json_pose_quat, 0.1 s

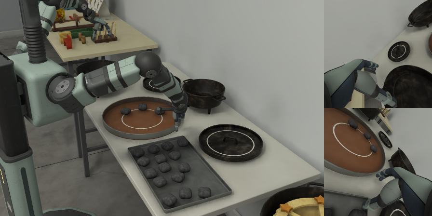R 551 -243 814, 0 0 -100, 70 72 0, 68, tips 12 -1 105, 20 80 106, 5 79 105, -8 34 56. L 564 396 1069, 1 0 -100, -100 -1 -1, 81, tips 13 11 103, 20 -89 104, 5 -89 105, -9 -34 56. Base. Camera -445 -1361 1675, 56 69 -46, 78 -63 0
{"right": {"position": [0.551, -0.243, 0.814], "rotation": [0.002, 0.377, 0.926, -0.001], "gripper": 0.068, "thumb": [0.012, -0.001, 0.105], "index": [0.020, 0.080, 0.106], "middle": [0.005, 0.079, 0.105], "ring": [-0.008, 0.034, 0.056]}, "left": {"position": [0.564, 0.396, 1.069], "rotation": [0.001, -0.710, 0.704, -0.004], "gripper": 0.081, "thumb": [0.013, 0.011, 0.103], "index": [0.020, -0.089, 0.104], "middle": [0.005, -0.089, 0.105], "ring": [-0.009, -0.034, 0.056]}, "base": [0.000, 0.000, 0.000]}

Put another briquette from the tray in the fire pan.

{"right": {"position": [0.538, -0.282, 0.811], "rotation": [0.002, 0.301, 0.954, -0.001], "gripper": 0.069, "thumb": [0.012, -0.002, 0.105], "middle": [0.005, 0.080, 0.105], "ring": [-0.008, 0.034, 0.055]}, "left": {"thumb": [0.013, 0.010, 0.103]}}
